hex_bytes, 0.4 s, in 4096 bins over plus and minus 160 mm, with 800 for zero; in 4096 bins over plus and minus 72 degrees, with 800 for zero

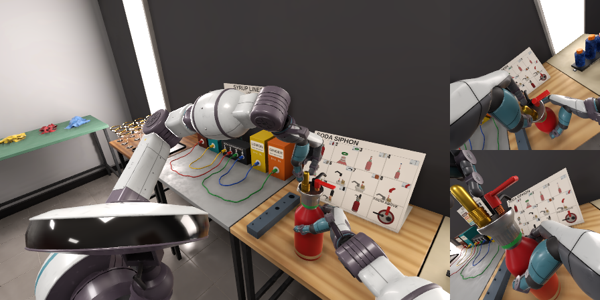R 214 588 626, -57 50 65, 75 0 66, 85, tips 22 5 153, 30 110 154, 6 111 154. L 197 398 620, 0 100 -1, -81 0 -59, 14, tips 21 -33 153, 23 -82 155, 9 -54 92. Base. Camera 1577, -5 43 90, 99 11 0

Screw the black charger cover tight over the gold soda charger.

8008008008008008006888008008008008008008008008007FE7FE618800800800E108008008008008008007FA7F380C800800800
